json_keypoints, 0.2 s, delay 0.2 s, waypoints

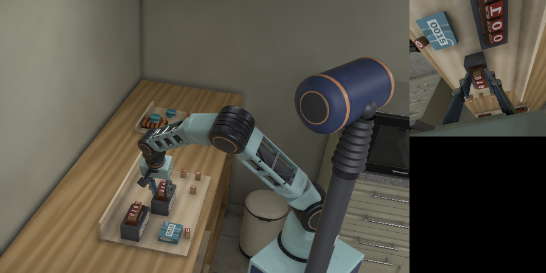R 536 117 111, 18 -30 -94, 84 54 -1, 38. Camera -361 907 1091, 57 -63 -53, -71 -70 7
{"arm": {"points": [514.7, 152.8, 223.2, 511.6, 101.3, 111.0, 560.3, 132.7, 110.2]}}

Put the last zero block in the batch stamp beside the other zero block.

{"arm": {"points": [509.7, 154.0, 227.2, 508.3, 102.1, 115.2, 557.0, 133.5, 115.0]}}
